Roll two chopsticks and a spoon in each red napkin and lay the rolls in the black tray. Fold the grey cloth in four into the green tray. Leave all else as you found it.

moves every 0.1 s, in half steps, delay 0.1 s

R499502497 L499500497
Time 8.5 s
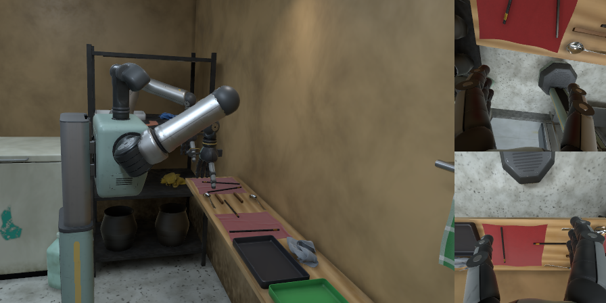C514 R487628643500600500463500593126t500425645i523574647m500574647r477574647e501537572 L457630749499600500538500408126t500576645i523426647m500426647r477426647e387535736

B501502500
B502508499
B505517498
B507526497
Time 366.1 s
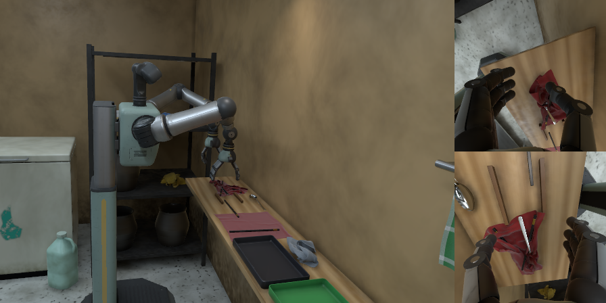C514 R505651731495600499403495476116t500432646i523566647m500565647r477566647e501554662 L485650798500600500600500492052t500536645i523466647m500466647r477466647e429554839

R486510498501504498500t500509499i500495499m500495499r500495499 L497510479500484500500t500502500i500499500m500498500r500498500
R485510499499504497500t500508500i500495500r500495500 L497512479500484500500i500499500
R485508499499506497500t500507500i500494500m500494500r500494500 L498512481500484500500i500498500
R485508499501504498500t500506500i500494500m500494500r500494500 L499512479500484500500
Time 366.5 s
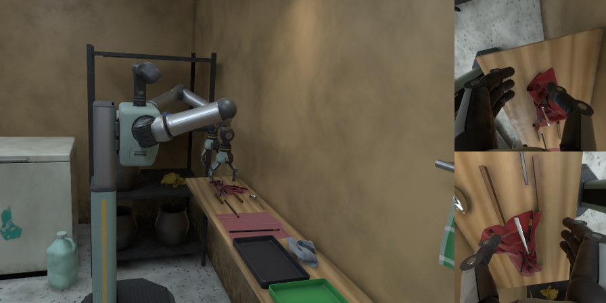C514 R503653731497600499402497480101t500441645i523559646m500560646r477559646e501555662 L485652794500600500600500504055t500537645i523465647m500465647r477465647e432556838

R486510498501504498500t500506500i500494500m500492500r500494500 L497512479500486500500t500501500m500499500r500499500
R486510498501504498500t500506500i500494500r500494500 L497512479500486500500
R486510498501504498500t500506499i500494500m500494500r500494500 L498510481500486500500t500501500i500499500m500499500r500499500
R487508498501504498500t500506499i500494500m500494500r500494500 L497510483500486500500t500501500m500499500r500499500
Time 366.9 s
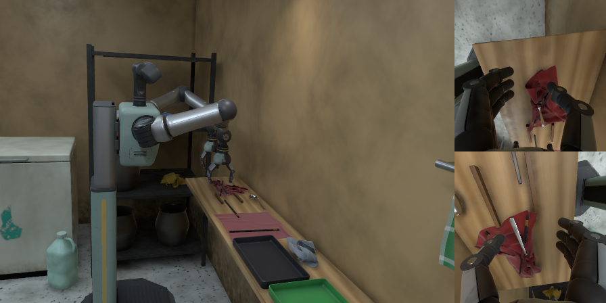C514 R500655731498600500402498482088t500447645i523553646m500552646r477553646e501556662 L485654790500600500599500514056t500537645i523464647m500464647r477464646e434557836

R487508498501504498500t500507500i500494500m500494500r500494500 L497512483500486500500t500502500i500499500m500499500r500499500
R487508498501504498500t500507500i500494500m500494500r500494500 L497510483500488500500i500499500m500499500r500499500
R489506499501504498500t500507500i500494500m500494500r500494500 L498508486500490500500i500499500m500498500r500498500
R489506499t500507500i500494500m500495500r500494500 L497506488498490499500i500499500
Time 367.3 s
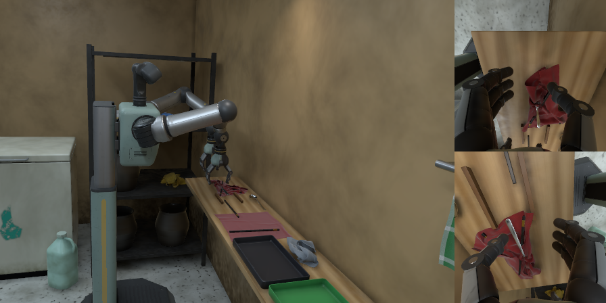C514 R498656731500600501401500486072t500455645i523545646m500544646r477545646e502557662 L485656786499600500597501525058t500539645i523463647m500463647r477463646e437558835

Ri500494500m500495500r500494500 L498506490i500499500m500499500r500499500
Rt500500501i500495500m500495500r500495500 L498504495500498500500
R498502499t500502500
Rt500503499i500499500m500499500r500499500
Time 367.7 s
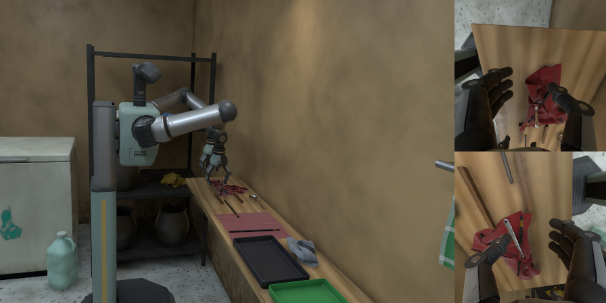C514 R497657731500600501401500486064t500458645i523539646m500539646r477539646e502557662 L485657785500600500596501528059t500539645i523463647m500462647r477462646e437559835

Rt500501499i500499500m500499500r500499500
R502500501501504498500t500501500
R509500504501512498500t500504500i500497500m500497500r500497500
R515498510501518498500t500501500i500499500m500499500r500499500
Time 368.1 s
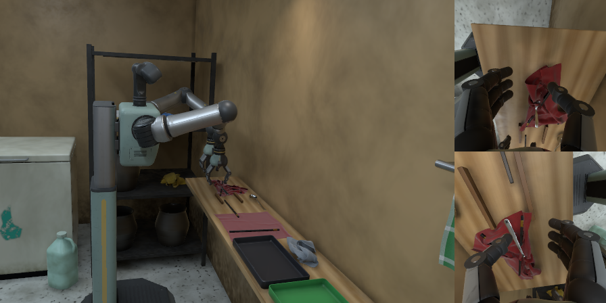C514 R497657732500600501401500488061t500460645i523538646m500538646r477538646e502558662 L485657785499600500596501527059t500539645i523462647m500462647r477462646e437559835

R519498511501522498500t500501500
R521498512501524498500t500505500i500497500m500497500r500497500
R523498513501526498500t500502500
R526498515501528498500i500499500m500499500r500499500
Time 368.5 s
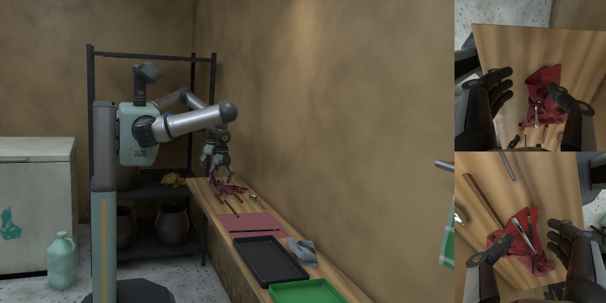C514 R503656735502600501400501508054t500464645i523536646m500536646r477536646e502559664 L485657785499600500596501527059t500539645i523462647m500462647r477462646e437559835

R528498515502530496500t500505500i500497500m500497500r500497500
R527498517502530496500t500503500e498496514
R527498517502532496500t500502500i500499500m500499500r500499500
R528496515502532496500t500505499i500497500m500497500r500497500
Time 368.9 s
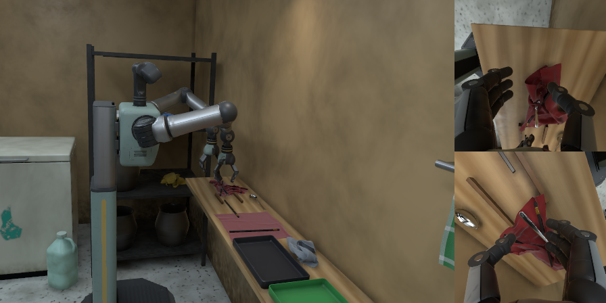C514 R509655739504600502405503531049t500466645i523534646m500533646r477534646e502559668 L485657785500600500596501527059t500539645i523462647m500462647r477462646e437559835

R528498515504532497500t500502500
R527498517504532497500t500501500i500499500m500499500r500499500e496496518
R527498517502532496500t500504500i500498500m500498500r500498500e495494520 Le499492497
R525498516504532495500t500502500i500497500m500497500r500497500e499502517
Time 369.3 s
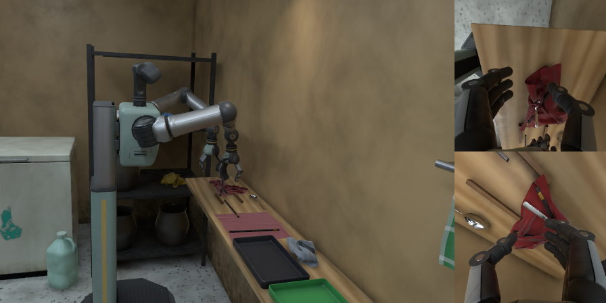C514 R516655743506600502416504554045t500469644i523532646m500532646r477532646e501559672 L485657785500600500596501528059t500539645i523462647m500462647r477462646e437558834

R522500515504530495500t500501500i500499500m500499500r500499500 L498500499
R522502515504530495500t500504500i500497500m500497500r500497500
R520504514504528495500t500501500
R519508516505530494500i500499500m500499500r500499500
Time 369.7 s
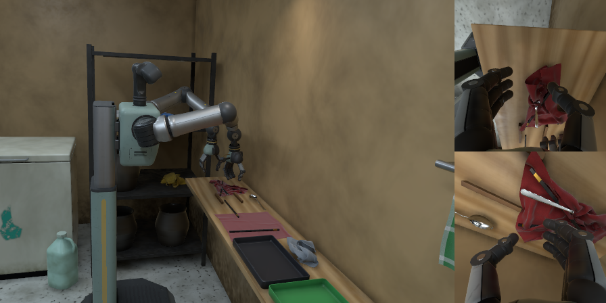C514 R521655746510599503431505572039t500472644i523529646m500529646r477529646e502561674 L485657785499600500596501527059t500539645i523462647m500462647r477462646e437558834

R517510515505530494500t500504500i500498500m500498500r500498500
R517512515508530493500t500502500i500497500m500497500r500497500
R517514515509530491500t500501500i500499500m500499500r500499500
R516518514509528491500t500504500i500497500m500497500r500497500
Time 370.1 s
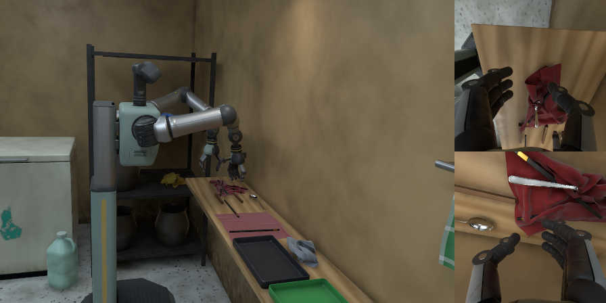C514 R525657750515599505447504585035t500474644i523527646m500527646r477527646e502564676 L485657785500600500596501527059t500539645i523462647m500462647r477462646e437558834

R515516516508526493500t500501500
R512514512508524493500i500499500m500499500r500499500
R511512510507522494500t500504500i500498500m500498500r500498500
R508508506504514495500t500500501
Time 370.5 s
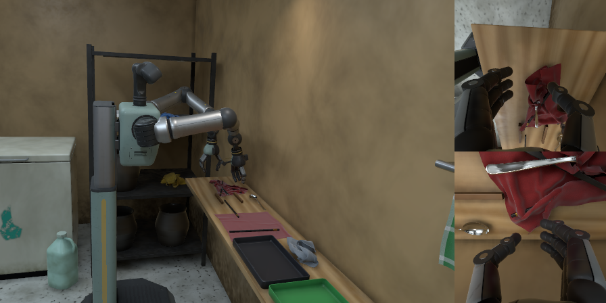C514 R529660753522597507465501594032t500475644i523525646m500525646r477525646e502567678 L485657785500600500596501527059t500539645i523462647m500462647r477462646e437558834

Rt500503500
R498502499t500499500
Rt500499500
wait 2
R500504500501512503500i500499500m500499500r500499500 L497500501
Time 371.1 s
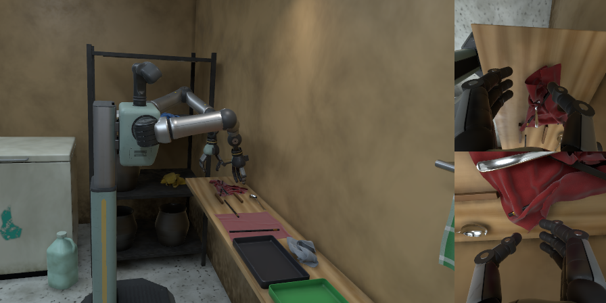C514 R530661754524597507469501595029t500476645i523523646m500523646r477523646e502569679 L485657785500600500596501527059t500539645i523462647m500462647r477462646e437558834

R499508502502522505500e496502518 L496500505
R498510504502528505500t500503499e492494527 L496500505
R500510504499534506500t500501500e489496532 L496500505
R501512503499536506500t500502500e489498532 L495498506
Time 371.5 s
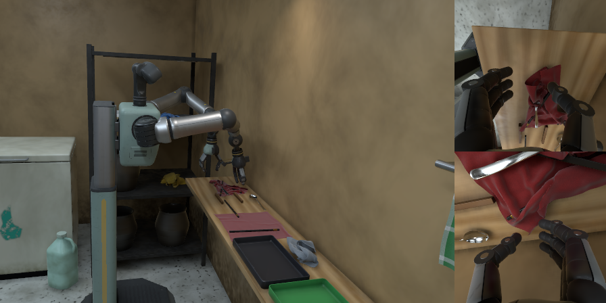C514 R530662754521598505482499598028t500476645i523523646m500522646r477523646e501568682 L484657786499600500596501528059t500539645i523462647m500462647r477462646e437558835

R501512503499536506500t500504499i500498500m500498500r500498500e487494532 L494498508
R501512503500532504500t500499500i500501500m500501500r500501500 L495500506
R501514503500528504500t500503500i500499500m500498500r500499500 L493500506
R499514502499518502500t500498500m500499500 L493498506
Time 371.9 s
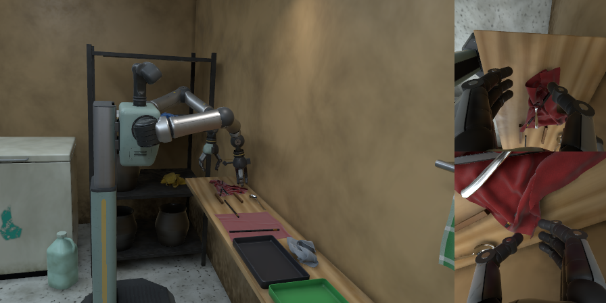C514 R530665755517599499512499599026t500478644i523522646m500522646r477522646e499570690 L483656788500600500596501528059t500539645i523462647m500462647r477462646e435558836

R498514499500508500500t500499500m500499500 L494498508
R496518498500502500500 L493498510
R499520497 L494498508
R499520497 L494498508
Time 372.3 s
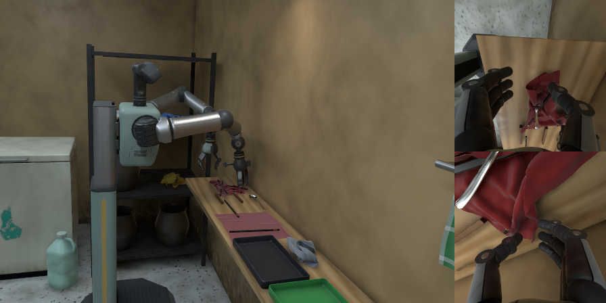C514 R530668756516599497518500598025t500478644i523521646m500521646r477521646e499572691 L482656790500600500596501527059t500539645i523462647m500462647r477462646e433558838

R499518497 L493498510
R499516497 L493498510
R498512499i500499500m500499500 L494498508
Rt500501500i500501501 L494498508
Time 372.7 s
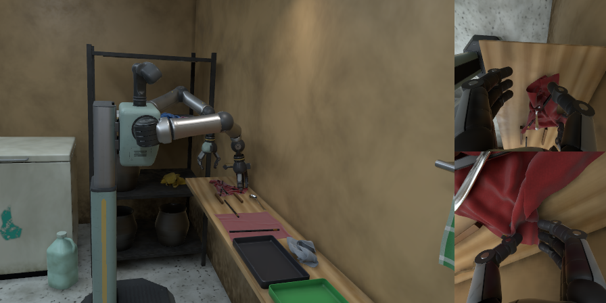C514 R530671756516599497518500598026t500478644i523521646m500521646r477521646e499574691 L481655792499600500596501527059t500539645i523462647m500462647r477462646e431558839

R498510495t500504499i500499501m500498500r500498500 L493498510
Rt500508498i500498500m500496499r500496499 L493498510
R497508492t500508498i500497500r500496499 L493498510
R496508489t500507498i500496500m500496499r500496499 L493498510
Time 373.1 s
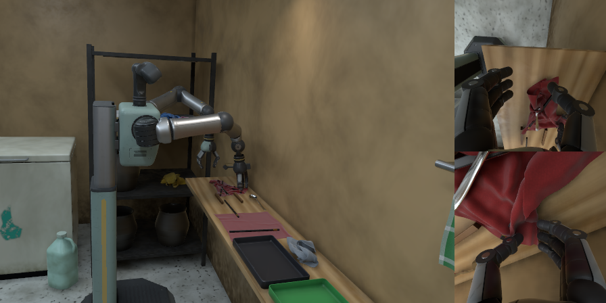C514 R530671756516599498518499598018t500482643i523520645m500518646r477519646e499574691 L480654795500600500596501528059t500539645i523462647m500462647r477462646e428558841

R497508488t500502500i500497501m500499500r500498500 L493498510
R496508489t500503499i500496500m500498500r500498500 L493498510
R496508489t500500501m500499500 L493498510
R497508488t500502500i500495500m500498500r500498500 L493498510
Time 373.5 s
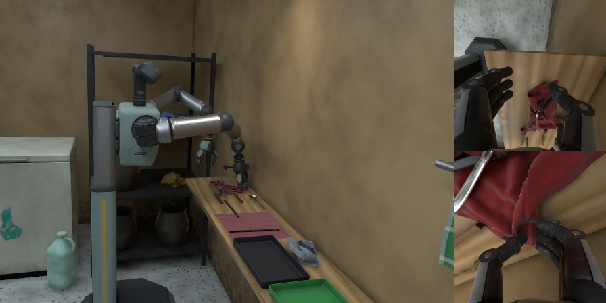C514 R530671755516599498518499598012t500486642i523519645m500516645r477516645e500574690 L478654798500600500596501528059t500539645i523462647m500462647r477462646e425558843

R497508488t500503499i500495500m500498500r500498500 L493496510
R496508489i500495500m500497500r500498500 L493496510
R498508490t500503499r500498500 L493498510
Rr500498500 L494498508501500498500
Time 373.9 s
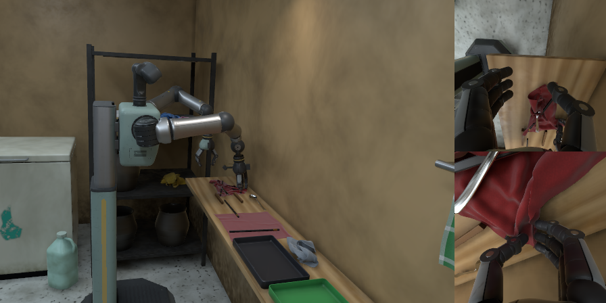C514 R530672754516599498518499598007t500488642i523516645m500514645r477514645e500574689 L477653800499600500596501528059t500539645i523462647m500462647r477462646e423558844

R497506492t500502500i500497501m500498500r500498500 L496498509
Rt500502500 L494498508
Ri500497501r500498500 L494498508
Rt500502500i500496500m500498500 L494498508
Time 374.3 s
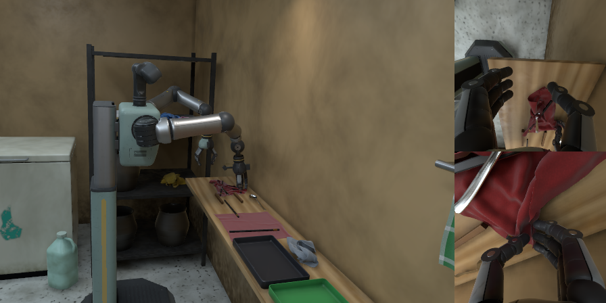C514 R529671753516599498518499598003t500491642i523514645m500511645r477512645e500574688 L476652803500600500596500527059t500539645i523462647m500462647r477462646e420558846

R498508495t500502500r500498500 L494498508
Rt500502500i500496500 L494498508
Rt500502500m500498500r500498500 L494498508
R498506495t500502500i500497500 L495498506
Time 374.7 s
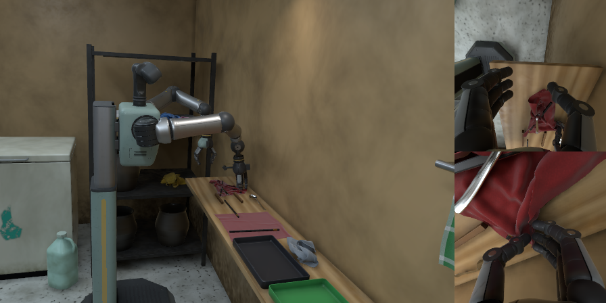C514 R529671753516599498518499598000t500493642i523511645m500510645r477510645e500574688 L475652805500600500596500528059t500539645i523462647m500462647r477462646e418559847

R498504495498498499500i500497500m500498499r500498499 L495498506
R495496496499494502500t500502499i500497500m500498499 L495498506e494492499
R493486497499490502500i500497500m500497499 L495498506
R494476499501488503500r500499500 L496500505
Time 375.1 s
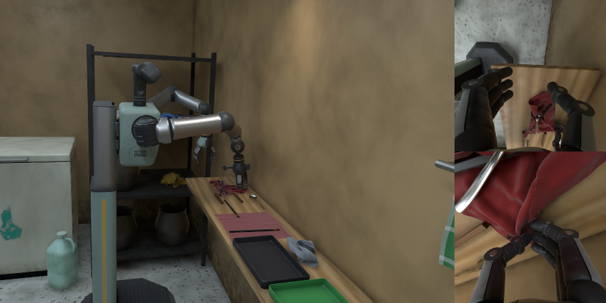C514 R529671753515599498515500599000t500494642i523509645m500509645r477508645e500572688 L474651807500600500596500527059t500539645i523462647m500462647r477462646e416558847

R494474499500486504500t500499501i500500501m500499500r500500501 L494500504
R494478499500486504500t500500501 L496500505
R496482500501490503500t500494503i500502502m500501501r500503502 L496500503
R496490498t500498503i500498501m500497501r500499501e497486501
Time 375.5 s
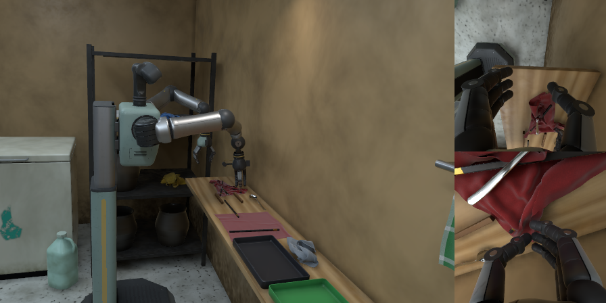C514 R528666753513599499506500600000t500493642i523508646m500509646r477508645e500570687 L473651808500600500596500527059t500539645i523462647m500462647r477462646e415558848

R497498496499498502500t500500502i500496501r500497501
Rt500503501i500495500m500496500r500496500
Rt500501500i500499500m500499500r500499500
Rt500505498i500497499m500496499r500498499
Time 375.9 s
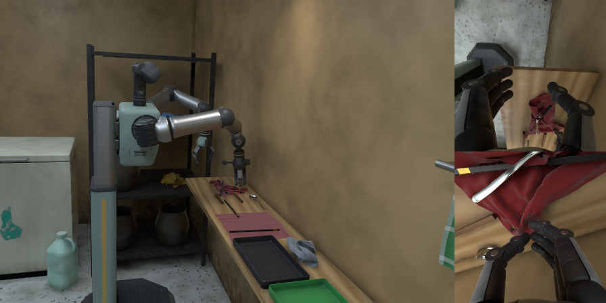C514 R528664753511599499504500600000t500491645i523506647m500507647r477507647e500568687 L473651809500600500596500528059t500539645i523462647m500462647r477462646e414558848

Rt500509496i500496498m500494498r500496498
Rt500510495i500495497m500493497r500495498 L498500499
Rt500503499i500499500m500496499r500499500
Rt500501500i500502501m500496499r500502501 L499500497
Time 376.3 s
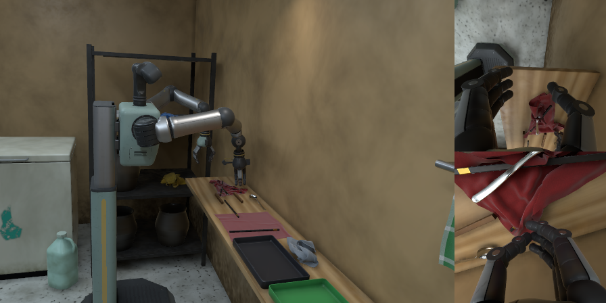C514 R528665753511599499504500600000t500494644i523501645m500508647r477503645e500568687 L473651809500600500596500528059t500539645i523462647m500462647r477462646e414558848

R496498498500494500500t500499500i500503501m500497499r500503501 L500502496
R495496497499486502500t500499500i500504501m500498499r500503501 L501502494
R492494498499482502500t500495500i500507501m500503499r500506501 L503502495
R492492498499480502500t500498500i500503500m500500499r500502500 L503502495
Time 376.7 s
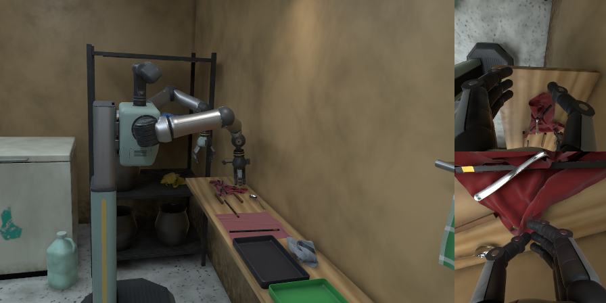C514 R527664753510599500497501600000t500492645i523505646m500508647r477506646e500567687 L473651808500600500596500528059t500539645i523462647m500462647r477462646e415558848

R492490498498478504500t500496500i500505500m500503499r500504500 L503502495
R492490498498476504500t500498500i500502500m500501500r500502500 L503502495
R489490499496474503500t500495500i500505500m500505500r500505500 L503502493
R489490499496474503500t500498500i500502500m500502500r500502500 L505502494
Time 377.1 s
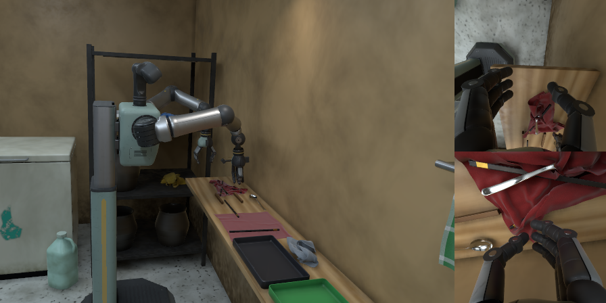C514 R525661754508600500477502597004t500488645i523510646m500510646r477510646e499565687 L474651807500600500596500527059t500539645i523462647m500462647r477462646e416558847

R489490499498472504500t500495500i500505500m500505500r500505500 L505504494
R489488499500470504500t500498500i500502500m500502500r500502500 L503504493
R487488498498470504500t500495500i500505500m500505500r500505500 L503502493
R487488500499470502500t500498500i500502500m500502500r500502500 L506502492
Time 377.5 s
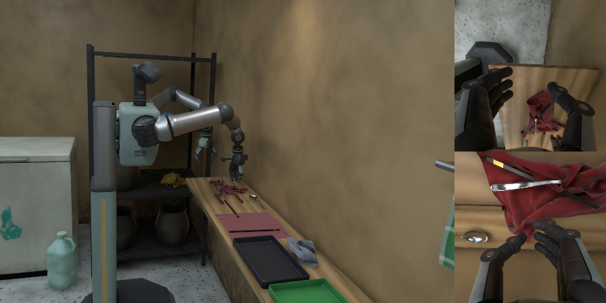C514 R523659754506600500459502591011t500485645i523514646m500514646r477514646e499563686 L476652806500600500596500528059t500539645i523462647m500462647r477462646e418558847

R487490500498470504500t500496500i500504500m500504500r500504500e493480501 L506502492
R487490498500468504500t500498500i500502500m500502500r500502500 L505502494
R487490500500468504500t500496500i500504500m500504500r500504500 L505504494
R487492500498468504500t500498500i500502500m500501500r500502500 L506504492
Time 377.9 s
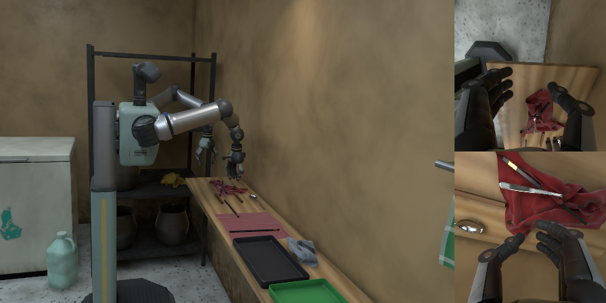C514 R520656754503600500438502578018t500481645i523517646m500517646r477517646e498559686 L477652805500600500596500528059t500539645i523462647m500462647r477462646e420558846

R487494498499470502500t500496500i500504500m500504500r500504500 L507502490
R487496498501470503500t500498500i500502500m500502500r500502500 L506502492
R487496498501470503500t500496500i500504500m500504500r500503500 L506502492
R487498498499472502500t500498500i500501500m500501500r500501500 L506504492
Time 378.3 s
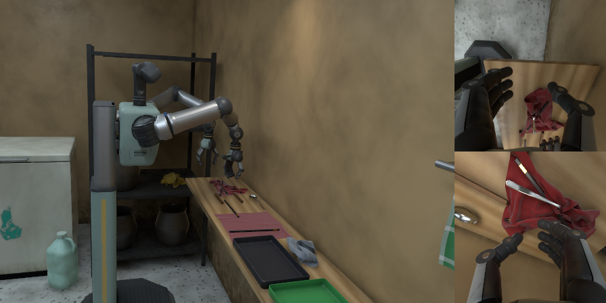C514 R518655754501600501421500562025t500478645i523521646m500521646r477521646e497557686 L479653804500600500596500527059t500539645i523462647m500462647r477462646e422558845

R487500498498472504500t500496500i500503500m500504500r500504500 L504504491
R487502498498472504500t500498500i500501500m500501500r500502500 L506502492
R487500498499472502500t500496500i500504500m500504500r500504500 L506502492
R486500498501470503500t500498500i500502500m500501500r500501500 L506502492
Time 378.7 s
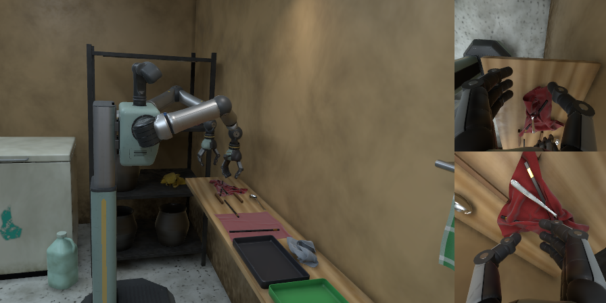C514 R515655755499600499410499543031t500475645i523523646m500523647r477524646e496555687 L481653803500600500596500528059t500539645i523462647m500462647r477462646e424558844

R483502499501468503500t500496500i500504500m500504500r500504500e492486503 L506502492
R483504499501470503500t500498500i500501500m500501500r500501500 L506502492
R484502497499470502500t500496500i500504500m500504500r500504500 L503504493
R484502497499468502500t500499500i500501500m500502500r500501500 L503504493
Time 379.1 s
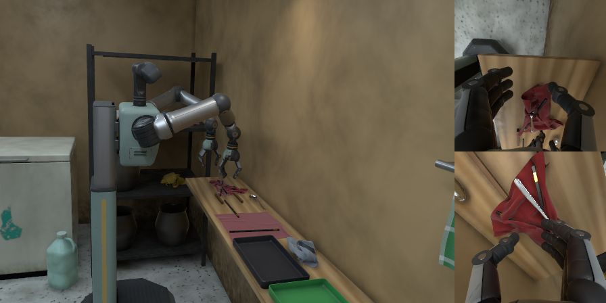C514 R512655755497600499402497518038t500471645i523527646m500527647r477527646e494552688 L482654801500600500596500528059t500539645i523462647m500462647r477462646e426558842

R483504499501468503500t500496500i500504500m500505500r500504500 L505502494
R483504499501470503500t500499500i500501500m500501500r500501500 L505502494
R484502497501470503500t500495500i500504500m500504500r500504500 L503504493
R484502497501472503500t500498500i500501500m500501500r500501500 L503502493
